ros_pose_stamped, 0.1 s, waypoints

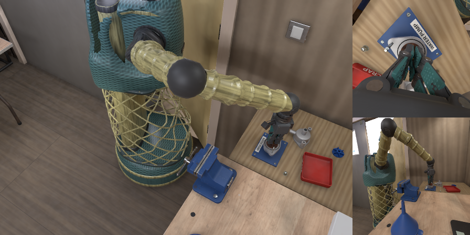R 691 -380 78, 0 0 -100, -24 97 0, 4. Base. Camera 468 -1265 1199, -15 62 -77, 97 23 0
pose: {position: {x: 0.6913, y: -0.3799, z: 0.0784}, orientation: {x: -0.121, y: 0.993, z: 0.002, w: 0.001}}
gripper: {position: 0.0041}
base: {forward: 0.0000, left: 0.0000, turn_left: 0.000}

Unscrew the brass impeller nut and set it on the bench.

pose: {position: {x: 0.6917, y: -0.3802, z: 0.0787}, orientation: {x: -0.524, y: 0.852, z: 0.002, w: 0.006}}
gripper: {position: 0.0001}
base: {forward: 0.0002, left: 0.0000, turn_left: -0.001}
